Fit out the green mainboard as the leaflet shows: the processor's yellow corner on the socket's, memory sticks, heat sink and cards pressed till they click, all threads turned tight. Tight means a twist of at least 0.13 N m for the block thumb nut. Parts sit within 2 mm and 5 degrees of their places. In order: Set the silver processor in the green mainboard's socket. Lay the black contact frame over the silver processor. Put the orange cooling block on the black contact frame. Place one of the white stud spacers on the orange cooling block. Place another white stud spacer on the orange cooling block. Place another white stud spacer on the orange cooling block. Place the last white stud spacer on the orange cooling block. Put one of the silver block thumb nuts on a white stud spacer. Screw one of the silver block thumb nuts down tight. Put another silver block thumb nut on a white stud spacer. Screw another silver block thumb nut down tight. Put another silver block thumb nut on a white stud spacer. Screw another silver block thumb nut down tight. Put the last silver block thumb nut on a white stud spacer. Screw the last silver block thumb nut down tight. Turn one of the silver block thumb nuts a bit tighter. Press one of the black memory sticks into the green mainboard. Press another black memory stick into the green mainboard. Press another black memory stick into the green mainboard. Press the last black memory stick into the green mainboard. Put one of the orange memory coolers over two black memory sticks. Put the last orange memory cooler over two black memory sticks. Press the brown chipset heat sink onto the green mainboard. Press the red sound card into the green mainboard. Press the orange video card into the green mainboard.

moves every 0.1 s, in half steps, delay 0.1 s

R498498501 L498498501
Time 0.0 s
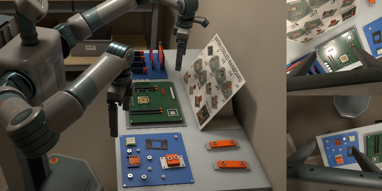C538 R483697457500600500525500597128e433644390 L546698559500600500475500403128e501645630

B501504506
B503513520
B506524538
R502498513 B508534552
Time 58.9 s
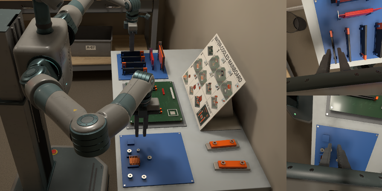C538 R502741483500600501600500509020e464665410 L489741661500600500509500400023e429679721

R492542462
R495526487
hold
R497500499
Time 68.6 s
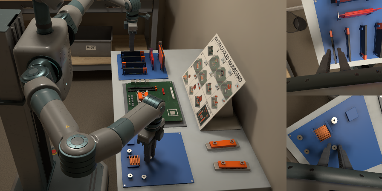C538 R511753466500600500551500586017e456678402 L490741661500600500509500400023e429679721

hold
hold
R498498501500500500493
hold
R498498501500500500504
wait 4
R499474503500496500500
R498450514499490498500e508472507
R499438552499466498500
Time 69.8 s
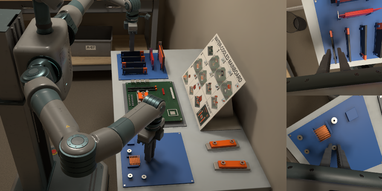C538 R511753467500600500551500586017e456678402 L490741661500600500509500400023e429679721

R499444595500438500500
R500458628500416500500
R500470646500406500500e605470584
R498476651500402500500e607470596
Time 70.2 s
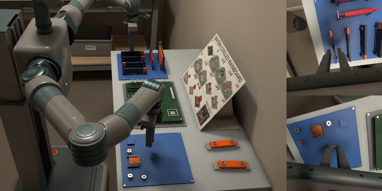C538 R512743480500600500522500598017e465672409 L489741661500600500509500400023e429679721

R498476651502402499500e605476606
R498476651503402501500e600480613
R498478651503402501500e594484618
R498478651503400501500e587486628
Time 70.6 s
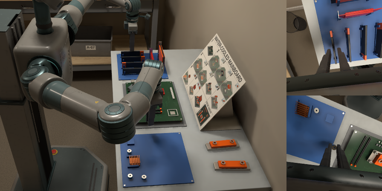C538 R512739507500600500463501593017e484667427 L490741661500600500509500400023e429679721

R500478650502402499500e579490630
R497480645502404499500e569490631
R497486631502414499500
R498506593502438499500
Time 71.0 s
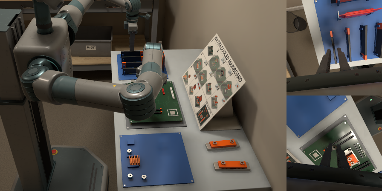C538 R512735533500600500417500556017e498664450 L490741661500600500509500400023e429679721

R498526553502464499500
R498528519502484499500
hold
hold
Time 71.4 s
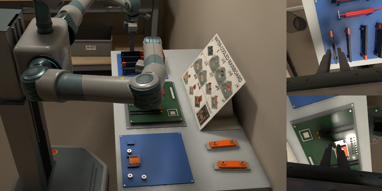C538 R512738546500600500404500529017e504666462 L490742661500600500509500400023e429679721

hold
hold
R499498498500496500500
R498498496500486500500
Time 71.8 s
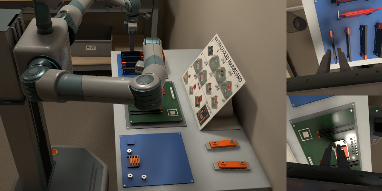C538 R512739546500600500404500528017e504667462 L490741661500600500509500400023e429679721

R498500496500482500500
R498504496
R498508496
R499510498
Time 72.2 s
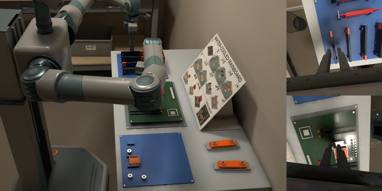C538 R512739546500600500402500521017e504667462 L490741661500600500509500400023e429679721

R497510499
R497510499
R496508497
hold
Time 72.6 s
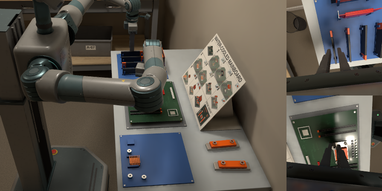C538 R512741546500600500402500520017e504669462 L490741661500600500509500400023e429679721

hold
hold
R497500499499546498500
R497500499499592498500e499486503
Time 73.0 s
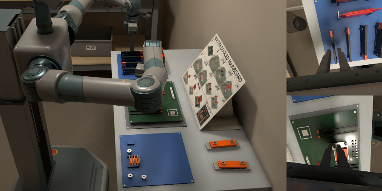C538 R512742546500600500402500520017e504669461 L490742661500600500509500400023e429679721

R497500499500624500500
R497500499500632500500
R497500499500636500500e498482505
R497500499500638500500
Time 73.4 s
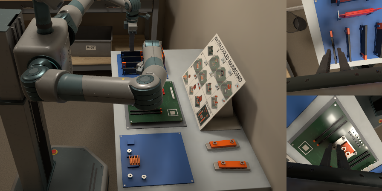C538 R512742546500600500433500574017e504667462 L489741661500600500509500400023e429679721

R497500499500638500500
R497500499500636500500e497480504
R497500499500636500500
R498500501500636500500
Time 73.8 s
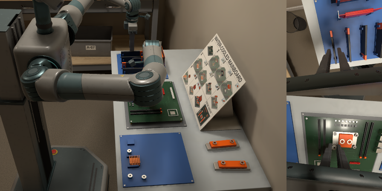C538 R512742546500600500510500600017e504663463 L490741661500600500509500400023e429679721

R498500501500636500500e497478508
R498500501500636500500
R498500501500636500500
R498498501500636500500
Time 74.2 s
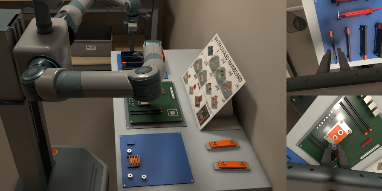C538 R512742546500600500580500560017e503659464 L490741661500600500509500400023e429679721

R498498501500636500500e496476509
R500498500500636500500
R500498500500636500500
R500498500502638499500e493472508
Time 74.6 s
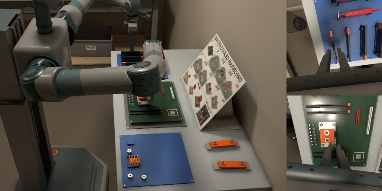C538 R512742547499600500598500482017e502655465 L490742661500600500509500400023e429679721

R499498498501638497500
R499498498501636497500
R499498498500636500500e491468513
R499498498500636500500
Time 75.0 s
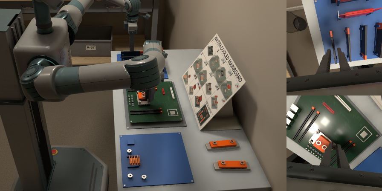C538 R512742546500600500553500415017e501649466 L490741661500600500509500400023e429679721

R499498498500636500500
R499498498499636498500
R499498498499636498500e489464519
R499498498500638500500
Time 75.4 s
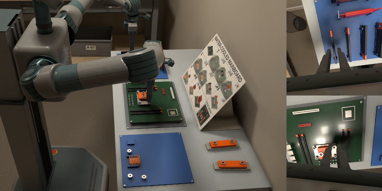C538 R512742546500600500474500404017e499644468 L489741661500600500509500400023e429679721

R498498496500638500500
R498498496500630500500e486460525
R498498496500590500500
R499498498499546498500
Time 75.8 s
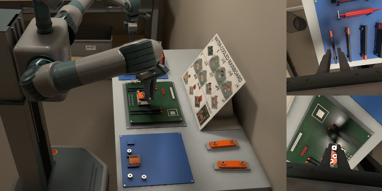C538 R512742546500600501411500454017e496637471 L490741661500600500509500400023e429679721

hold
hold
R499498498500500500500
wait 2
R499498498500454500510
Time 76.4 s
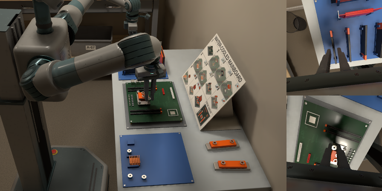C538 R512742546500600500404500473017e495634473 L490741661500600500509500400023e429679721

R499498498500408500504
R499498498500374500500
R499500498500366500500
R497498499500364500500
